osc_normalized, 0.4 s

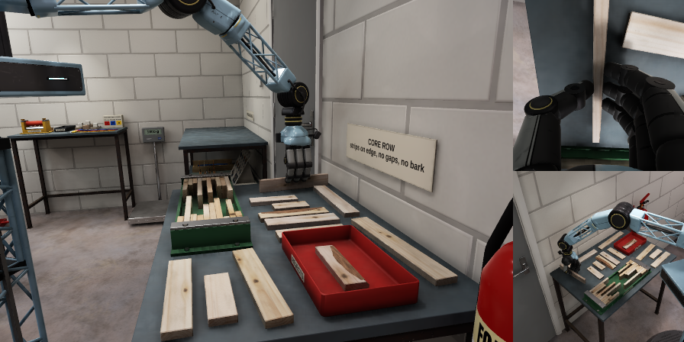R 662 623 51, 2 -4 -100, 51 -86 4, 10, tips 0 -18 175, 30 15 178, 0 15 178, -30 16 178. Camera 855 -524 336, -27 94 -22, 96 27 -3

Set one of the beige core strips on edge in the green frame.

[-0.035, -0.041, 0.339, 0.000, -0.001, 0.055, 1.00, 0.000, 0.000, 0.000, 0.000, -0.009, -0.006, 0.000, -0.007, -0.008, 0.000, -0.011, -0.006]
